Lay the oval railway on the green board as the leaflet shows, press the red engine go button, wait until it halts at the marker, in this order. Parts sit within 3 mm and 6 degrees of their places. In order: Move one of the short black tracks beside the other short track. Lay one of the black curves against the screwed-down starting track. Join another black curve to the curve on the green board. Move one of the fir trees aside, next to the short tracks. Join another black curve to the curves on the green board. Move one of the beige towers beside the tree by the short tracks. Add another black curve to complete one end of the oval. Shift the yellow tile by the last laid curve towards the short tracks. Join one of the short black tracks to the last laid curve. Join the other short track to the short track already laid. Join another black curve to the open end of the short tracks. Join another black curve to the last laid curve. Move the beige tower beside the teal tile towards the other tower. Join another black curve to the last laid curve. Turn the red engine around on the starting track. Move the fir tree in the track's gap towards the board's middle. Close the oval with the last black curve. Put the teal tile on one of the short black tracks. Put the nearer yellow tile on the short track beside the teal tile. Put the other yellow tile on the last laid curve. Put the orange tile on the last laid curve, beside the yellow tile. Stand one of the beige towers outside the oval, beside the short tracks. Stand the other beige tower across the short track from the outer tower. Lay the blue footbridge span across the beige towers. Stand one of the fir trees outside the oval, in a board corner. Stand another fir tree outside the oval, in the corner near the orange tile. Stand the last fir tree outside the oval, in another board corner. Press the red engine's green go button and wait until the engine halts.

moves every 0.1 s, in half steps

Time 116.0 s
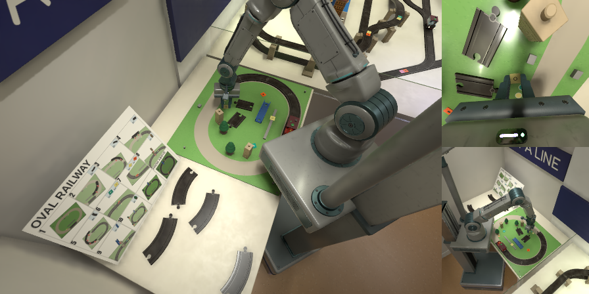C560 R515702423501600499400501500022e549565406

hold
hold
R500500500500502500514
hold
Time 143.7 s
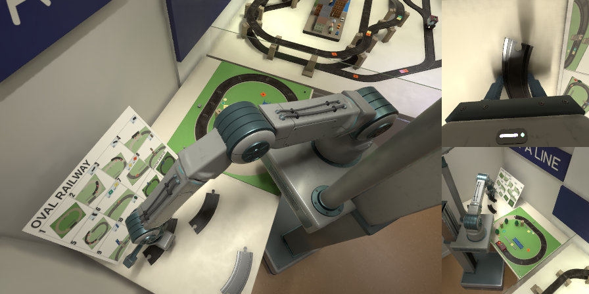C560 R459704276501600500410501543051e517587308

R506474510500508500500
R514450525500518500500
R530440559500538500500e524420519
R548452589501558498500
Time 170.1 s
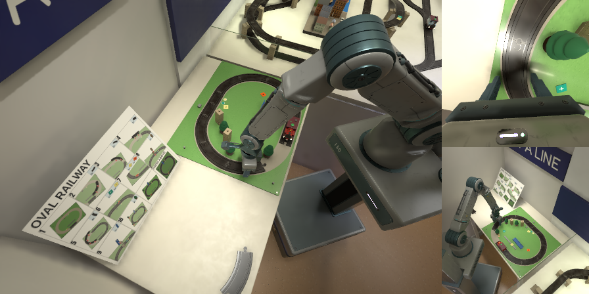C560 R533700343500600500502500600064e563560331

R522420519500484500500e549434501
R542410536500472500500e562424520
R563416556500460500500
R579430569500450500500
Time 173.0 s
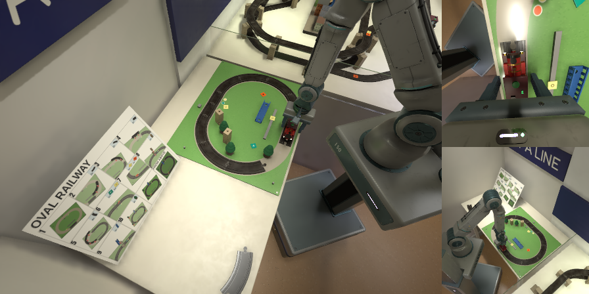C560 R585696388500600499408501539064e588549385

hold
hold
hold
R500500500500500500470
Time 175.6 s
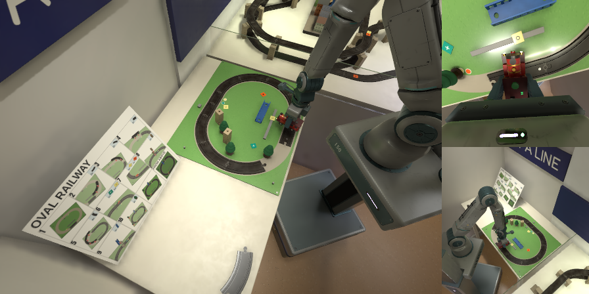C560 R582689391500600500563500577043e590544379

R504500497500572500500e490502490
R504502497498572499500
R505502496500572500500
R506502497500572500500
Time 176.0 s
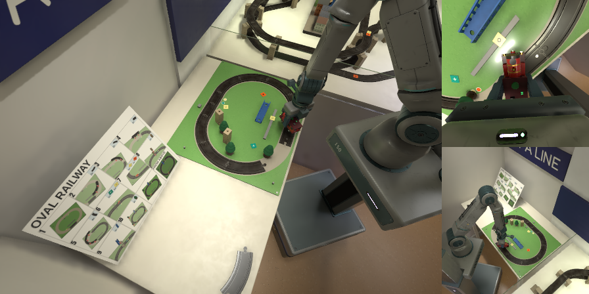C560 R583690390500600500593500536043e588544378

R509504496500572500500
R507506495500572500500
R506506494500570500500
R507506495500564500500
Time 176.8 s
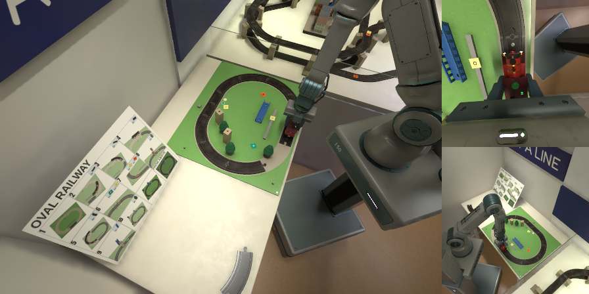C560 R585694389501600500592499461043e597547391

R498504499499504502500
hold
hold
R500498500500500500500
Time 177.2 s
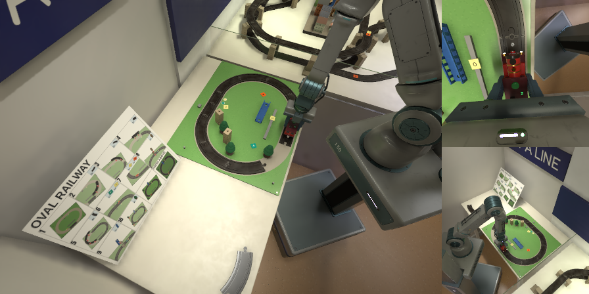C560 R585694389500600500592500461043e598548394

hold
hold
R502502501
R502506501503500499500
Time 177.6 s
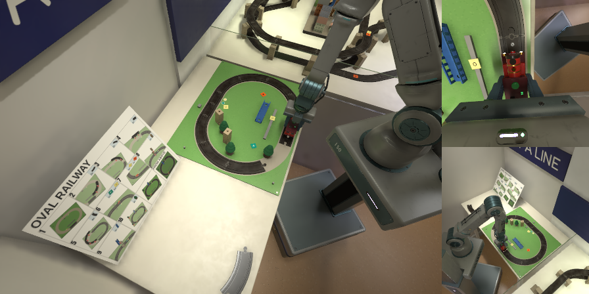C560 R585694389501600500592500461043e598548394

R500508500
R500506500
R500504500
R500504500
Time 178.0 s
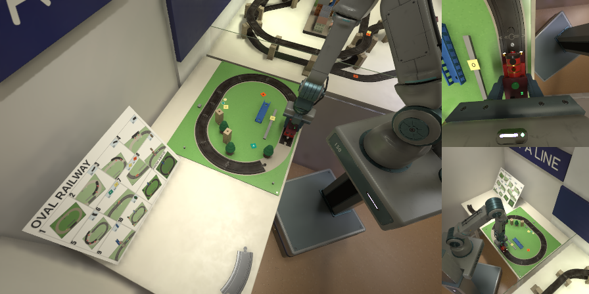C560 R585696388501600501592500461043e599550396

R500506500
hold
R500502500
hold
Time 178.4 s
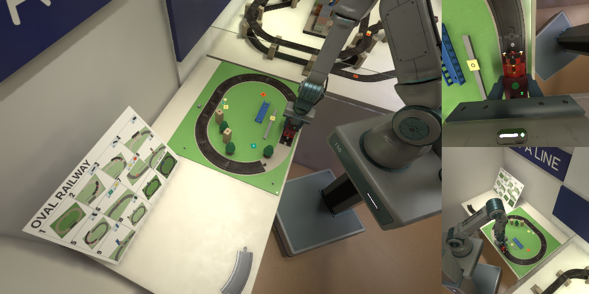C560 R585696388501600501592500461043e599551397

hold
R500502500500500500521
hold
hold
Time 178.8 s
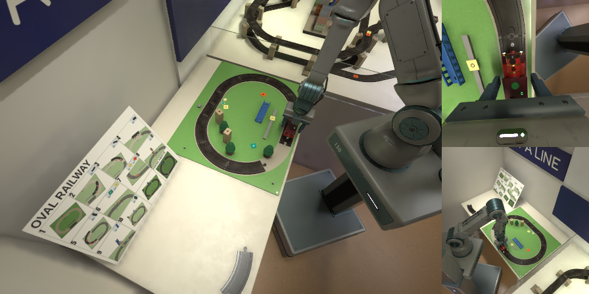C560 R585696389501600501592500461064e599551397

hold
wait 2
R503476499
R501454498e486448429
R489444494e524450459
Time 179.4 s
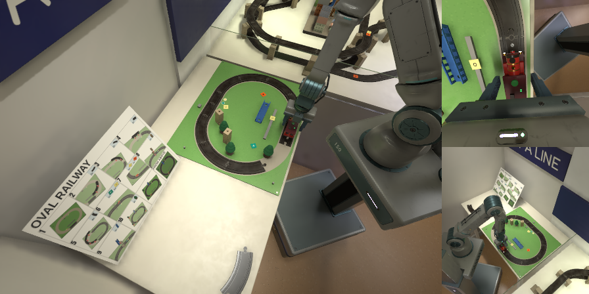C560 R586692389501600501592500461064e598546391

R482452491e558468502
R485456490e565478514
R484456487
R462462466
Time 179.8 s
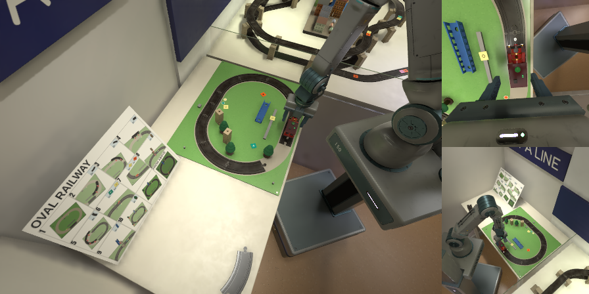C560 R582682386500600501592500461064e609540391

R433470443
R412482423497500501500
R411490412
R426498413
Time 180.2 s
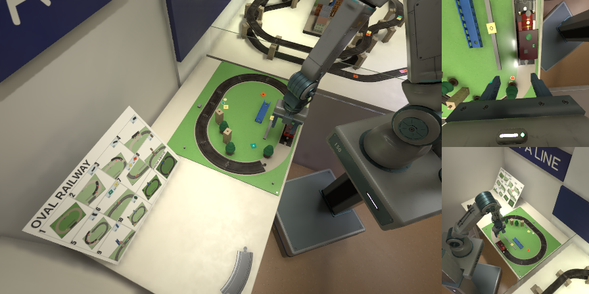C560 R567678373500600500592500461064e602540386

R442500421
R458502439
R471506457
R485508476
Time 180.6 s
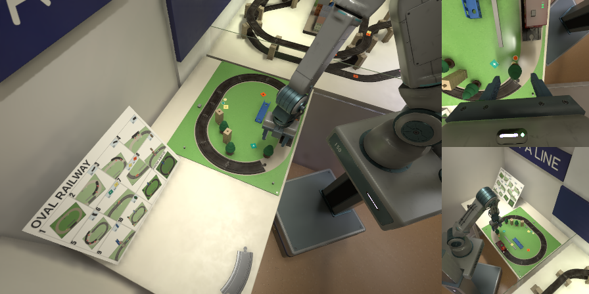C560 R558679360500600500592500461064e593542380

R494504490
R498500499
hold
hold
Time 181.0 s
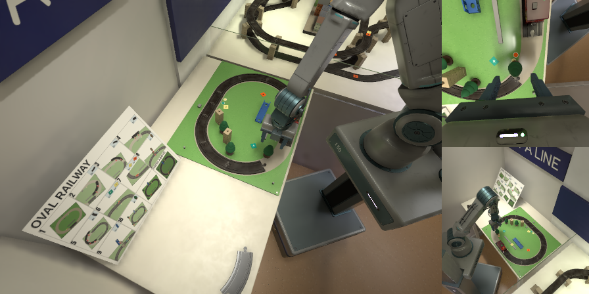C560 R557679358500600500592500461064e592542379

R501512503
R501526503
R499546502
R498560499
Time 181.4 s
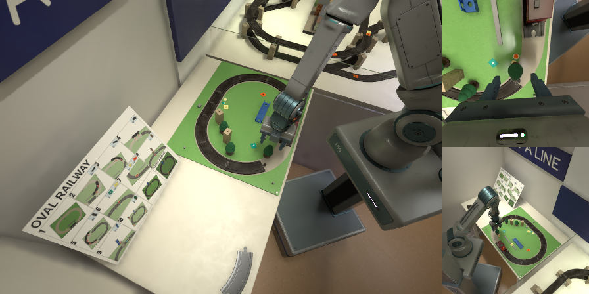C560 R557684359500600500592500461064e588545379

R498566499
R500560500
R500542500
R500526500499500502500
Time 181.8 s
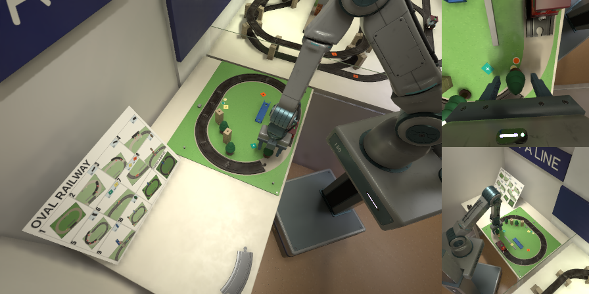C560 R557696359501600500592499461064e577553375

R500514500
R500508500
hold
hold
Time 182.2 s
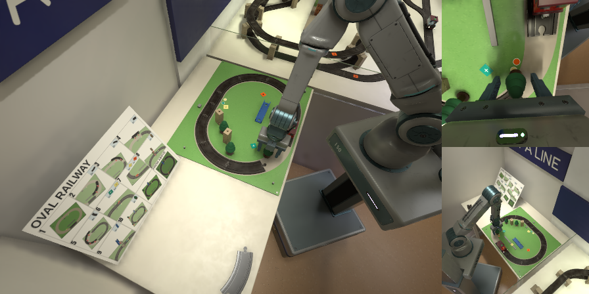C560 R557698359500600499592500461064e575554374

hold
R500500500500500500470
hold
hold
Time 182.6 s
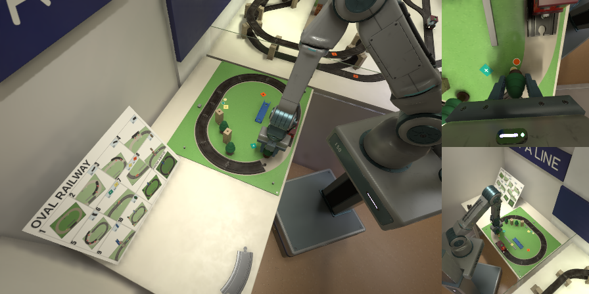C560 R557698359500600499592500461041e575554374

hold
hold
R500500500500500500493
hold
R500500500500500500504
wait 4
R494476508
R485456519
R462454550
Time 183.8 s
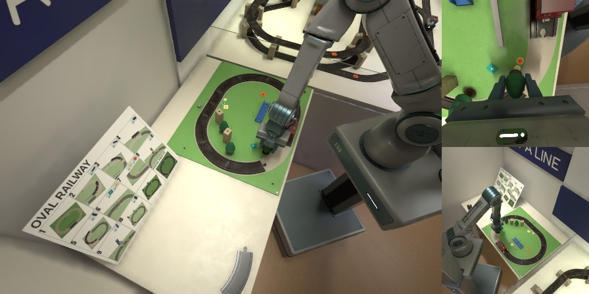C560 R555694360500600500592500461041e580552378

R438472578
R421488596
R419498600
R427506590
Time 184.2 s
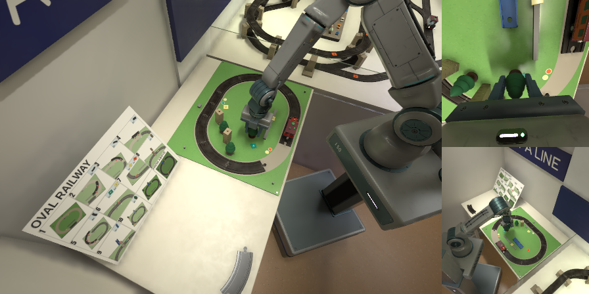C560 R541690378500600499592500461041e587558394

R436512577
R455520555
R469524536502500501500
R486518517
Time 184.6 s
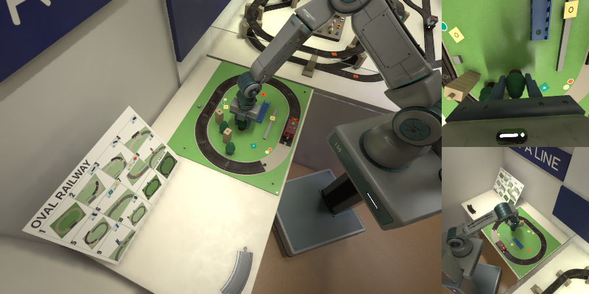C560 R531694390500600500592500460041e586567401

hold
hold
hold
hold
R498510499
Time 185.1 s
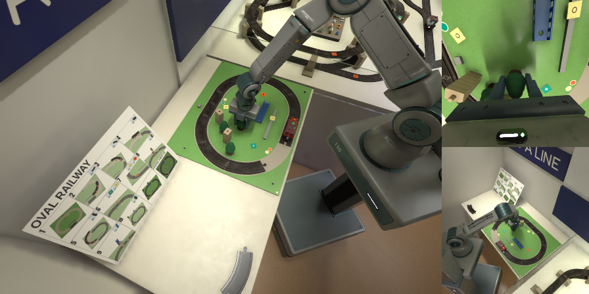C560 R530695391500600500592500461041e586568402

R499520497502500501500
R499520497
R501512498
R500504500
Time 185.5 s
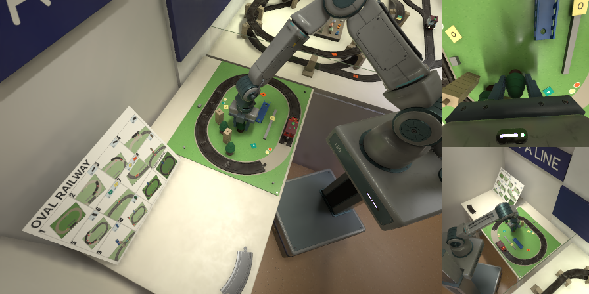C560 R530698390499600501592501461041e584570401

hold
hold
R500500500
hold
R500500500500500500529
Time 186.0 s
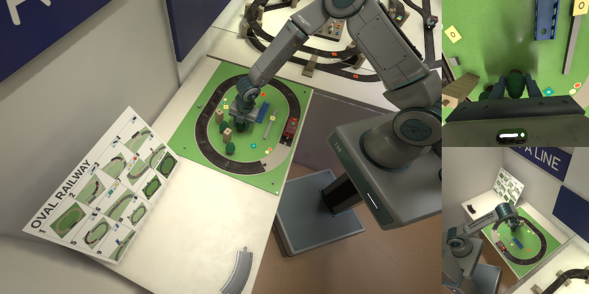C560 R530698390499600501592501461041e584570401

hold
hold
hold
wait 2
R500472500
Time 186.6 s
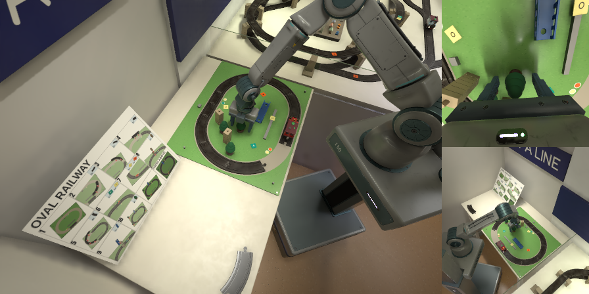C560 R530698390499600501592501461070e584570401

R501438498
R501402494500496500500
R501390480501488498500
R498412444501464498500
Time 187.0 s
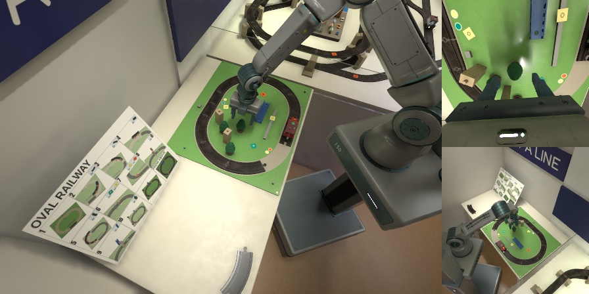C560 R530681389499600501593501464070e591560399

R496450407500442500500
R494482384498428499500
R494494381498426499500
R494500381500426500500
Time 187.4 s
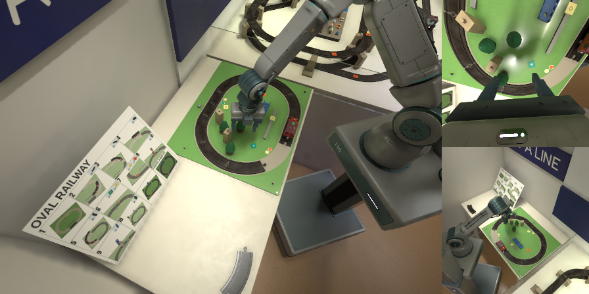C560 R529675368499600501600501508070e589556394

R492500380500426500500
R493500378500426500500
R494500381498426499500
R495500382500426500500
